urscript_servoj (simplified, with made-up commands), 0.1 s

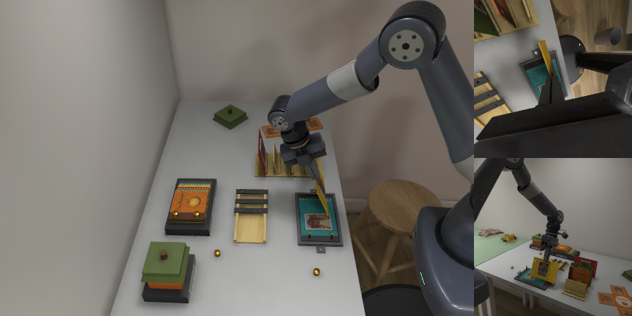R joints 21 46 84 -11 71 69, 419 -182 125, -40 -4 -92, -91 -9 40, 1. Torso joints 521. Base. Camera 475 604 869, 15 -74 -66, -99 -16 -5
servoj([0.3680, 0.8070, 1.4652, -0.1933, 1.2461, 1.2047])
rq_move(252)
set_torso([0.521])
set_base([0.000, 0.000, 0.0000])

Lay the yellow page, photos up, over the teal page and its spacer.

servoj([0.2901, 0.9062, 1.3710, -0.2139, 1.4108, 1.2789])
rq_move(251)
set_base([0.000, 0.000, 0.0002])
